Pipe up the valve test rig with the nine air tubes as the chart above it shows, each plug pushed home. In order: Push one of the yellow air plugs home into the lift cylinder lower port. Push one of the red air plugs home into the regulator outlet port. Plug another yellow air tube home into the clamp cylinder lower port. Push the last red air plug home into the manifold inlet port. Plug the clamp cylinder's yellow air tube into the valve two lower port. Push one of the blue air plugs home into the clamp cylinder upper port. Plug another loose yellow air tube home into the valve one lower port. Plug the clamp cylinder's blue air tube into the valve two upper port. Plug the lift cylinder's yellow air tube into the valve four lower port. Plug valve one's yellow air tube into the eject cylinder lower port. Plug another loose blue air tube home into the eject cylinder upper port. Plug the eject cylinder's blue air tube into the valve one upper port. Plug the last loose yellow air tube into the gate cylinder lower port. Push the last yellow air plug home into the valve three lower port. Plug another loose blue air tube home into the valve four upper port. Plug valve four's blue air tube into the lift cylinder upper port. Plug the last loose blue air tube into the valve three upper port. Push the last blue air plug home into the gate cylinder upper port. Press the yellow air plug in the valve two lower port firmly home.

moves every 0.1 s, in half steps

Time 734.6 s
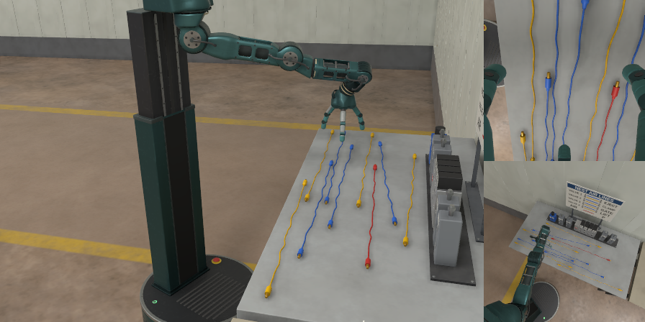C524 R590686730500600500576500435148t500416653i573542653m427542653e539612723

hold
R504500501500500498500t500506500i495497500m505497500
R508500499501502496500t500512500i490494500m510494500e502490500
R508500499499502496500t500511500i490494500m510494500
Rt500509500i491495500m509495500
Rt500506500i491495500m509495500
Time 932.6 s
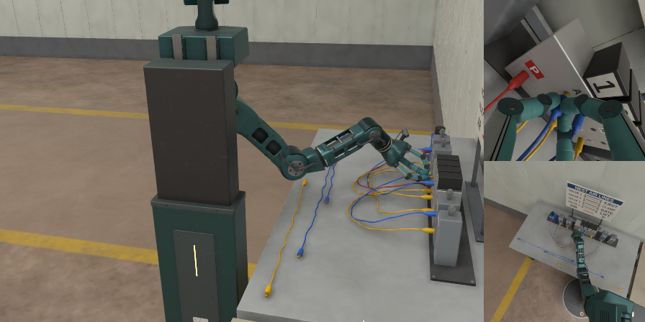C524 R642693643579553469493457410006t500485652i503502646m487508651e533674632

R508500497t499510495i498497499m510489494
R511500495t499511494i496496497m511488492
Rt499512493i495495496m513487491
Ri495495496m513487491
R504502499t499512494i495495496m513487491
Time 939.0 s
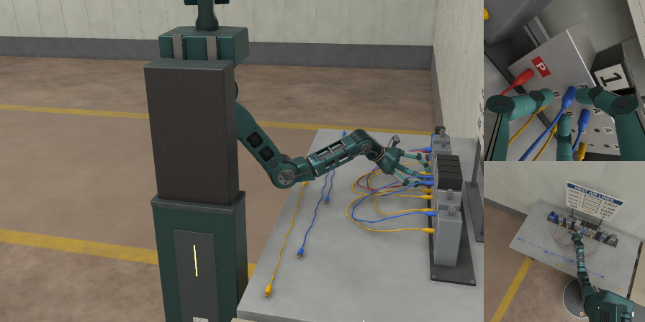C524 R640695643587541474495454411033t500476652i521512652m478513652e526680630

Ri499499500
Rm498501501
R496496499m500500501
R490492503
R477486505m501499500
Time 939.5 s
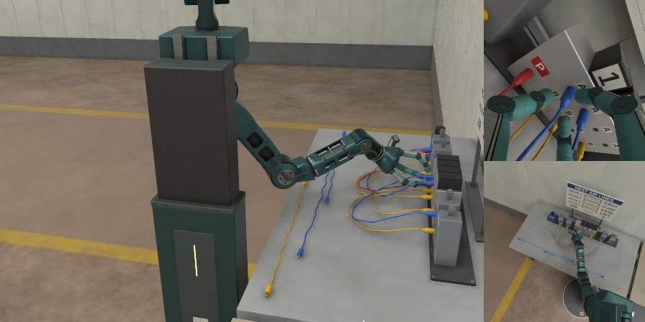C524 R639694644588541474495454411033t500476652i520512652m476514653e525681630

R464480510m502499500
R453470506500506500500
R442462495500518500500m502499499
R437464476500530502500m502499499
R437474458499536504500
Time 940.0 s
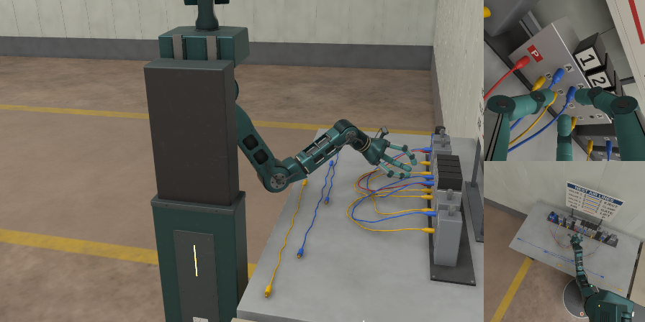C524 R626687642584541465486454412031t500476652i520512652m479512652e518684631

R439482444501538504500
R436488435501540504500
R432492431499540504500
R429496426499540504500
R427498422501540504500
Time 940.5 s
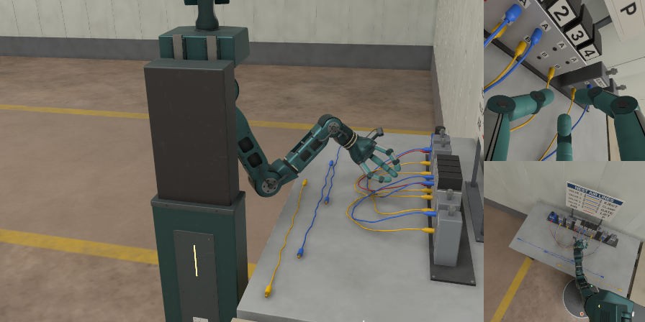C524 R610684627568544442462454420031t500476652i520512652m479512652e511688630

R428500420501538504500
R428502420502536502500
R425504422502536502500
R425504422502534502500
R423506422502534502500
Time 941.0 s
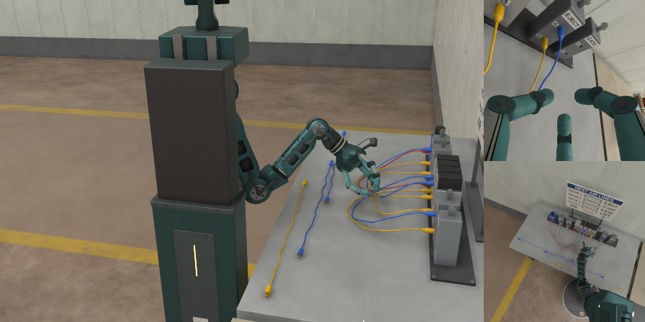C524 R589684604543548423437455436031t500476652i520512652m479512652e503691626

R423508424502532502500
R423510426502532502500
R423510426502532502500
R423512426502532500500
R423514427502532500500
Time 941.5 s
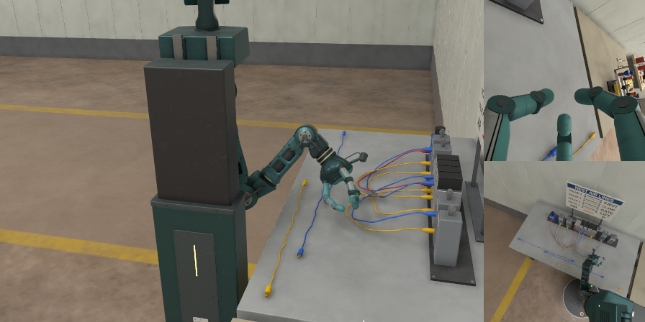C524 R568687584520550416423455455031t500476652i520512652m479512652e493694621

R421516427502532500500
R421518427502534500500
R422520429502534500500
R422522431502536500500
R422522431502538498500
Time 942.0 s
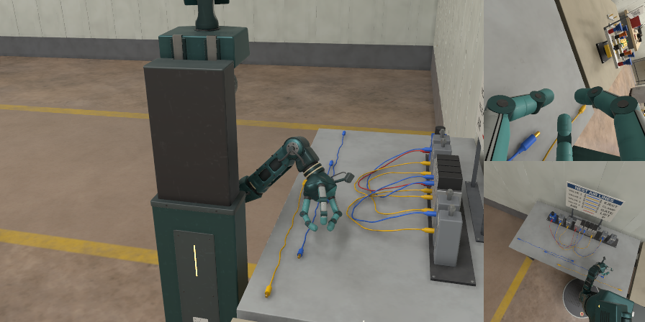C524 R546692565494552415413456479031t500476652i520512652m479512652e483695619

R422524433502538498500
R425528438502538498500
R429530440502538498500
R434532445502538500500
R444530452502534498500
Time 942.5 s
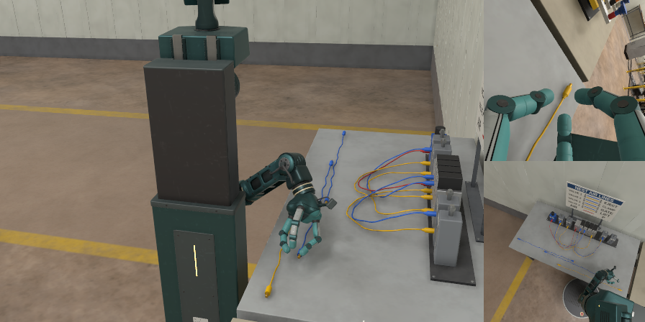C524 R528699550469555422410458506031t500476652i520512652m479512652e479695620

R455530462502530498500
R467526472500524498500
R480522483500514500500
R489514491500506500500
hold
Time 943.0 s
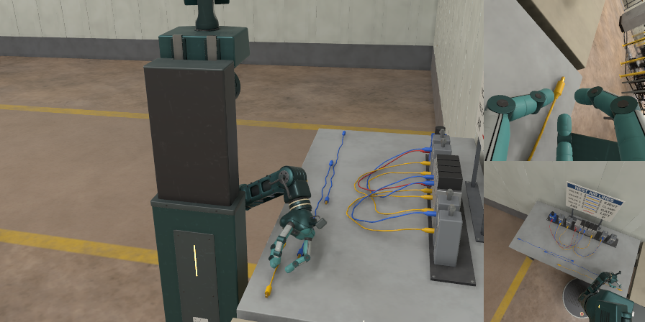C524 R518706543454556431413458525031t500476652i520512652m479512652e480695620

hold
R502500500500500500500
hold
R497502496
R486504486
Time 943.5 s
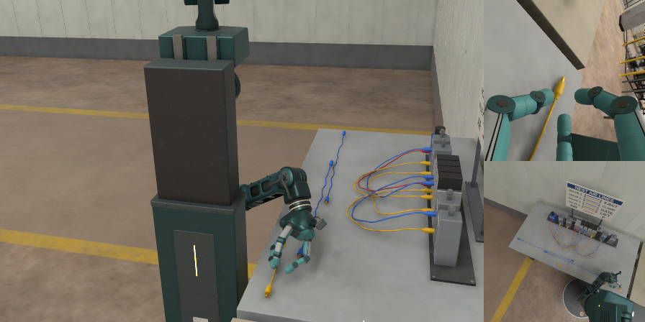C524 R518706542454556431413458525031t500476652i520512652m479512652e480695620

R475508475
R468514464500502500500
R468522464
R475530473
R484534484
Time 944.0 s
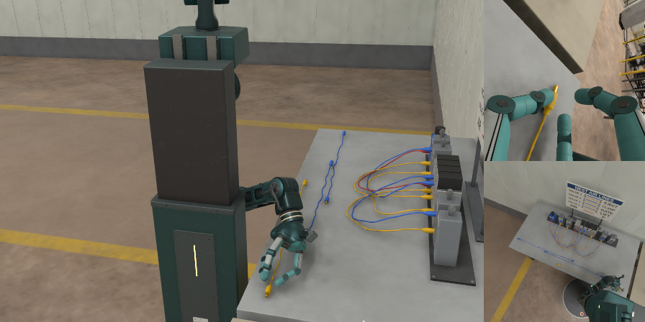C524 R511711534453556432413458526031t500476652i520512652m479512652e478695621

R493530493
R498522498t500504500i496498500m504498500
R500514500t500510500i491495500m509495500
R500508500t500501499i497498499m502499499
R500506502t500506498i491495496m508495496
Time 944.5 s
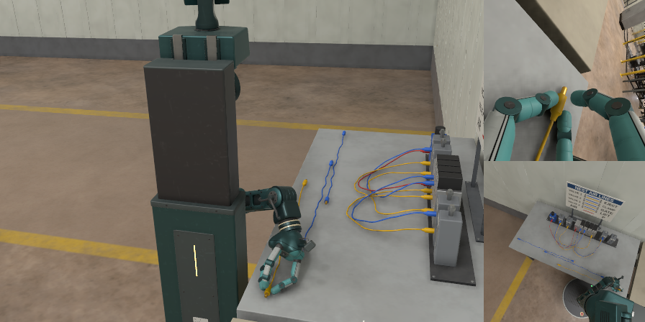C524 R510716533453556432413458526019t500483652i516509653m484509652e477695622

R500508500t500509496i488493493m512493493
Rt500512496i485492492m515492493
R500506500t500511495i488493493m515491492
hold
Rt500511494
hold
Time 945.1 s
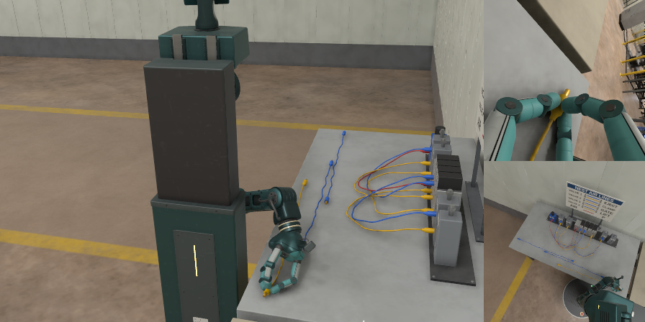C524 R510716533453556431413459526007t500485651i504503646m487508651e477695622

hold
R500496502
R502486502
R508470501500494500500
R516458504498486500500t500506497i499500500m509494496
R527448510498476502500
